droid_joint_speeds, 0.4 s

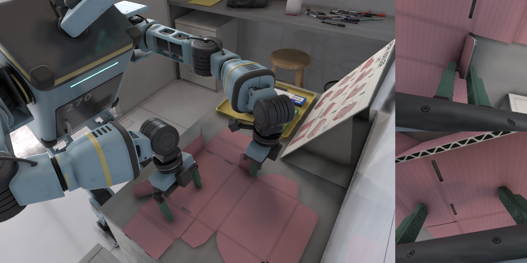R joints 126 25 -98 98 -104 79 -104, 568 -85 777, 25 0 -97, 2 100 0, 110. L joints 124 3 -92 34 95 -92 31, 678 105 792, -9 -2 -100, 0 100 -2, 18. Torso joints 276. Base. Camera 851 -364 1372, -47 58 -67, 80 60 -4

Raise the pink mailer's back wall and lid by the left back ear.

[0.00, 0.00, 0.00, 0.00, 0.00, 0.00, 0.00, 0.00, 0.00, 0.02, 0.00, 0.04, 0.00, 0.00, 0.03, 0.89, 0.000, 0.000, 0.000, 0.000]
